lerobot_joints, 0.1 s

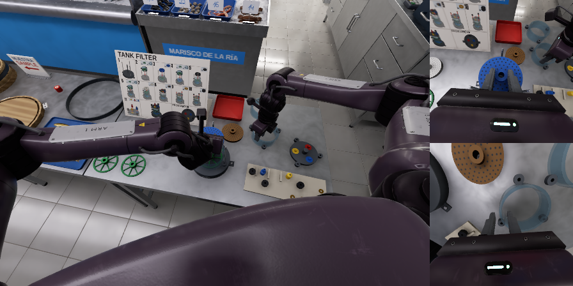R joints 70 56 -93 86 -69 -9 -91, 478 -334 64, 0 0 -100, 48 -88 0, 26. L joints 79 14 -100 110 -54 -54 -40, 457 -104 194, 63 -33 -71, -47 -88 0, 27. Torso joints 875. Base. Head -17 58. Camera 122 -23 711, 50 -15 -85, -29 -96 0
{"right_j1.pos": 70.2, "right_j2.pos": 56.4, "right_j3.pos": -93.3, "right_j4.pos": 85.5, "right_j5.pos": -69.1, "right_j6.pos": -9.4, "right_j7.pos": -90.8, "right_grip.pos": 24, "left_j1.pos": 78.6, "left_j2.pos": 14.5, "left_j3.pos": -100.3, "left_j4.pos": 109.8, "left_j5.pos": -53.5, "left_j6.pos": -54.4, "left_j7.pos": -39.9, "left_grip.pos": 25, "t1.pos": 875.1, "forward.pos": 0.0, "left.pos": 0.0, "turn_left.pos": 0.0, "pan.pos": -16.9, "tilt.pos": 58.3}

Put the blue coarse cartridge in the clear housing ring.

{"right_j1.pos": 70.2, "right_j2.pos": 56.4, "right_j3.pos": -93.3, "right_j4.pos": 85.5, "right_j5.pos": -69.1, "right_j6.pos": -9.4, "right_j7.pos": -90.8, "right_grip.pos": 24, "left_j1.pos": 78.3, "left_j2.pos": 14.6, "left_j3.pos": -102.3, "left_j4.pos": 109.1, "left_j5.pos": -49.9, "left_j6.pos": -54.8, "left_j7.pos": -41.9, "left_grip.pos": 17, "t1.pos": 875.1, "forward.pos": 0.0, "left.pos": 0.2, "turn_left.pos": 0.0, "pan.pos": -16.9, "tilt.pos": 58.3}
